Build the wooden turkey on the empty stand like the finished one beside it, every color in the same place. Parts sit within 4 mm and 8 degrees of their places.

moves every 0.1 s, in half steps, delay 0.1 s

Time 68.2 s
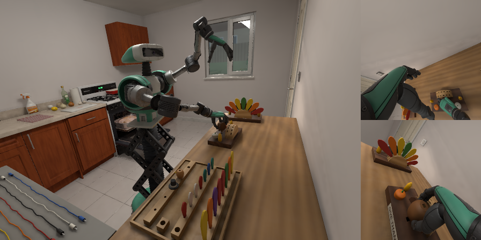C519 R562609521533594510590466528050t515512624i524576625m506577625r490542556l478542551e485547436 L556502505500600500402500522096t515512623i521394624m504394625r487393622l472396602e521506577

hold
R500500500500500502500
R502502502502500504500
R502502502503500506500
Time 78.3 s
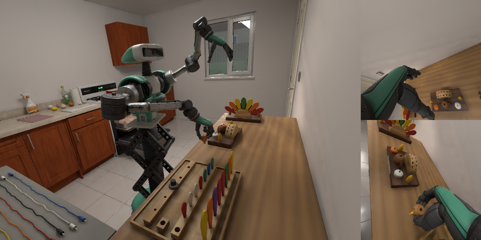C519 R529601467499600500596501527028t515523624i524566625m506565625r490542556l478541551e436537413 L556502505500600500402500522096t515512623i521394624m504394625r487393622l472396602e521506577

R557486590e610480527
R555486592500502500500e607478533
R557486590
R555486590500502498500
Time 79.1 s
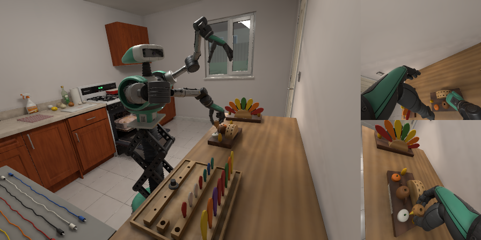C519 R553596505500600499597500525028t515523624i524566625m506565625r490542556l478541551e479530431 L556502505500600500402500522096t515512623i521394624m504394625r487393622l472396602e521507576

R543498569e554498562
R528512547502502498500
R515516522
R505510507
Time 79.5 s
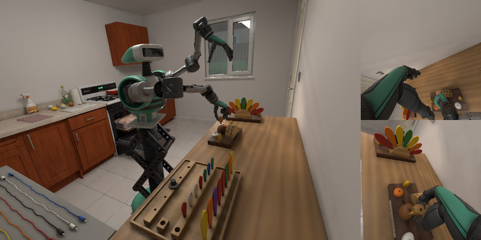C519 R562595520499600500597501524028t515523624i524566625m506565625r490542556l478541551e491529444 L557502505499600500402500522096t515512623i521394624m504394625r487393622l472396602e521506577

hold
hold
hold
R502500500498500504500
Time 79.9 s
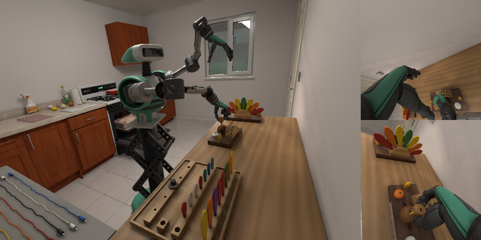C519 R563597521500600500597500523028t515523624i524566625m506565625r490542556l478541551e492530445 L556502505500600500402500522096t515512623i521394624m504394625r487393622l472396602e521507577

R504504500497500510500
R506508501498500514500t503518496i498491497m500493498r500501500
R504510502
R502510500
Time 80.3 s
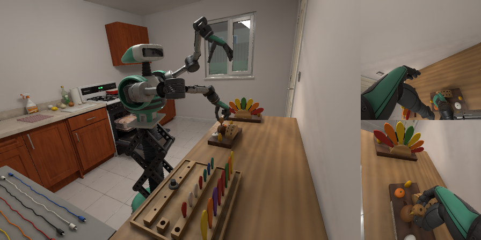C519 R563598521494600499597506523028t515523624i524566625m506565625r490542556l478541551e494530447 L556502505500600500402500522096t515512623i521394624m504394625r487393622l472396602e521507577

R500510498
R498510500
R500510500
R500510500
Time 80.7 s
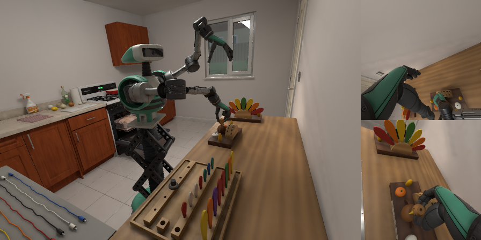C519 R563600521493600499597507523028t516523625i524566625m506565625r490543556l478541551e494531447 L556502505500600500402500522096t515512623i521394624m504394625r487393622l472396602e521507577

R500510500
R498508500t501518495
R500508500
R500506500
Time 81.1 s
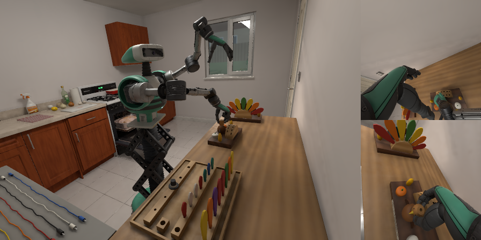C519 R563602521493600499597507523028t516523624i524566625m506565625r490543556l478541551e494532447 L556502505500600500402500522096t515512623i521394624m504394625r487393622l472396602e521507577

R500504500
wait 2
Rt500511498i499494499m500496499
R500500500t500502500i500499500m500499500
Rt500499500i500501500m500501500
Rt500499500i500501500m500502500
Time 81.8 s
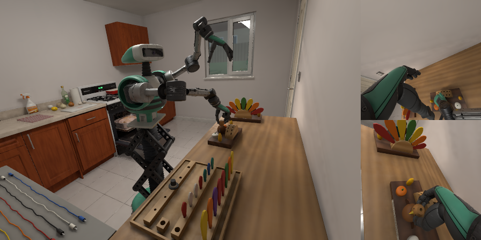C519 R563603521493600499597507523029t515522625i524567626m506566626r490543556l478541551e494533447 L556502505500600500402500522096t515512623i521394624m504394625r487393622l472396602e521507577

Rt500499500i500502500m500502500
R500496500t500498500i500503500m500503500
R500480500t500493500i500508500m500509500r500499502l500499501
R500462500t500492500i500510500m500511500r500497503l501497503e498478500
R497454492t500495500r500498506l501498505e491472491
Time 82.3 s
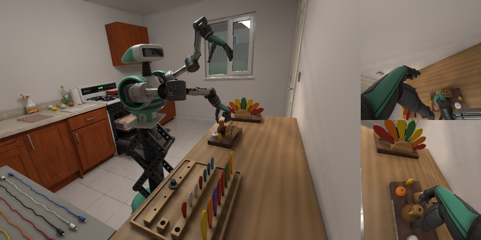C519 R564600521493600499597507523041t515517625i524573626m506573626r490542557l478541552e494532447 L556502505499600500402500522096t515512623i521394624m504394625r487393622l472396602e521507577

R487456479t500499500r500499504
R470470449500504500500r500500503
R452486423500508498500r500500502l500500502
R442496406500508498500r500500502e431496426
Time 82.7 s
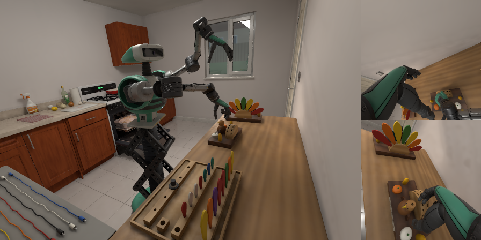C519 R559593514493600499597507521050t515514625i524579626m506579626r490540562l479539556e490528442 L557502506499600500402500522096t515512623i521394624m504394625r487393622l472396602e521506577

R438502403500508500500r500500502l500500502e418496423
R438502403500508500500r500500502
R438504405500508500500r500500502l501500502
R438502403500508500500
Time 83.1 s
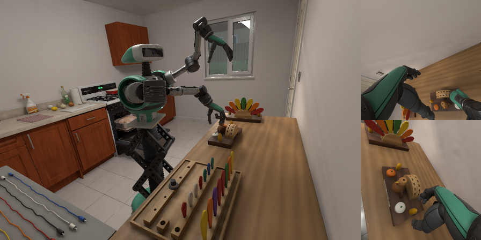C519 R547593493495600499599505516050t515514625i524579626m506579626r490540565l478539558e473528426 L556502505499600500402500522096t515512623i521394624m504394625r487393622l472396602e521507577

R438502403500508500500
R438502403500508500500e389518461
R438502403498508500500e386518472
R438500403498508500500e379524480
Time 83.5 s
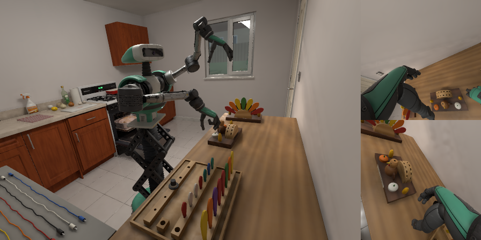C519 R534593473496600500599504510050t515514625i524579626m506579626r490540566l479539560e450532415 L556502505499600500402500522096t515512623i521394624m504394625r487393622l472396602e521507577

R438500405500508500500
R438500405500508500500
R440502403500508498500
R440504403500508498500
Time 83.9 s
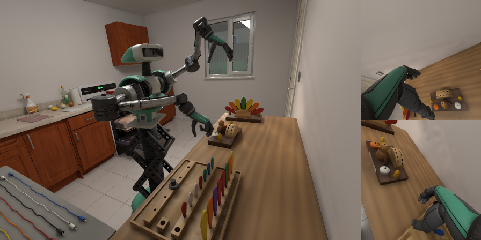C519 R521593452497600500600503504050t515514625i524579626m506579626r490540566l479539560e424538414 L556502505499600500402500522096t515512623i521394624m504394625r487393622l472396602e521507577

R440508403500510500500e399530530
R438514405500510500500e410528535
R440518406500508500500e422526538
R440522405500508500500e432522538
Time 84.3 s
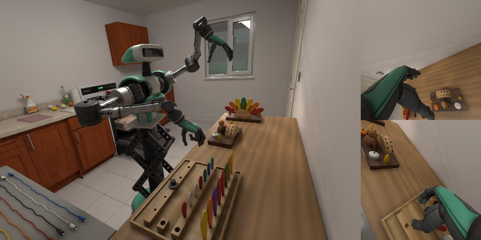C519 R508596432498600500600502497050t515514625i524579626m506579626r490540566l479539560e402544420 L556502505499600500402500522096t515512623i521394624m504394625r487393622l472396602e521507577

R442524406500508498500
R440532406500508498500
R443532408498508500500e465508526
R445532410498508500500e476512521
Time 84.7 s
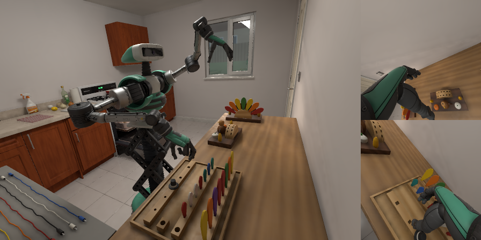C519 R496601412500600500600500491050t515514625i524579626m506579626r490540566l479539560e390547428 L556502505500600500402500522096t515512623i521394624m504394625r487393622l472396602e521506577

R452534417500506498500e484514516
R465534440500504498500
R476530465500504500500
R488518485
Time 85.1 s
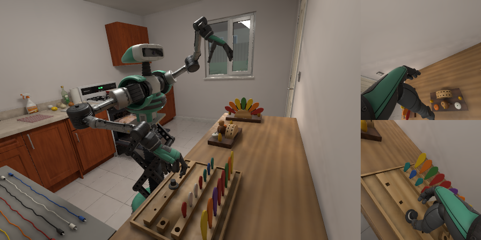C519 R487609397500600500599500487050t515514625i524579626m506579626r490540566l479539560e386550431 L556502505500600500402500522096t515512623i521394624m504394625r487393622l472396602e521506577

hold
hold
hold
hold
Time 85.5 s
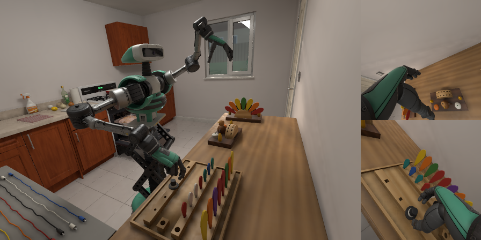C519 R486610395500600500599500486050t515514625i524579626m506579626r490540566l479539560e386550431 L556502505500600500402500522096t515512623i521394624m504394625r487393622l472396602e521506577

R500500500
R500506500t500505500i500495500m500494500
R500518500
R502526500498500500500t500505500i500495500m500494500
R500530500t500505500i500494500m500494500
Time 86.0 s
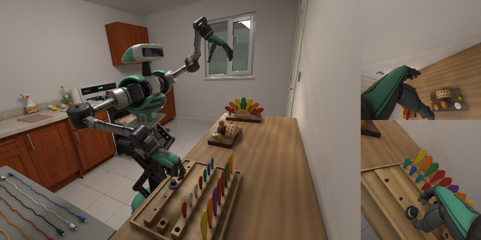C519 R486612395500600500599500486043t515518625i524575626m506575626r490540566l479539560e386550431 L556502505500600500402500522096t515512623i521394624m504394625r487393622l472396602e521506577

R500528500t500504500i500494500m500494500
R500520500t499505500i500494500m500494500
R500512500t499505500i500494500m500494500
Rt500505500i500494500m500494500
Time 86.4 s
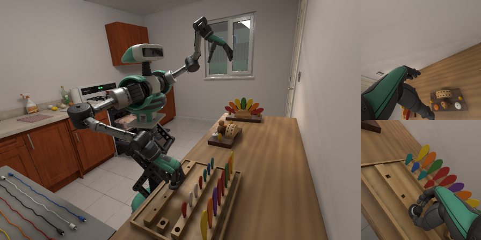C519 R486618395500600499599500486031t515523625i524568626m506568626r490540566l479539560e387549430 L556502505500600500402500522096t515512623i521394624m504394625r487393622l472396602e521506577

Rt500505500i500494500m500494500
Rt500506500i500494500m500494500
Rt500506500i500494500m500494500
Rt500502499i500498499m500498499
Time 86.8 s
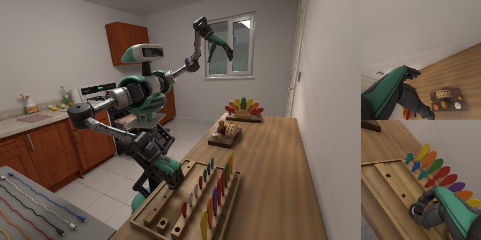C519 R486618395500600499599500486018t515528625i524562626m506561626r490540566l479539560e387549430 L556502505500600500402500522096t515512623i521394624m504394625r487393622l472396602e521506577

Rt501509497i499496498m500496497r500500499l500500499
Rt501515495i498493497m500494496r500500497l500500497
Rt502519494i498491497m500492496
Rr500500497l501500497
